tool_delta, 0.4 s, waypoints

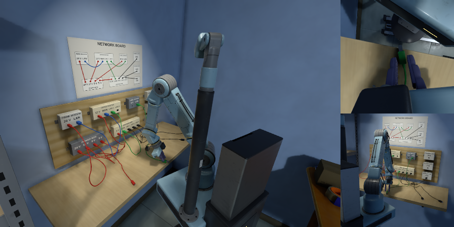R -6 617 823, 49 87 -11, -21 0 -98, 20. Base. Camera 1496, 2 36 93, 100 -6 0

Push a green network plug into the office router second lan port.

R496500507500500500481 B500500500
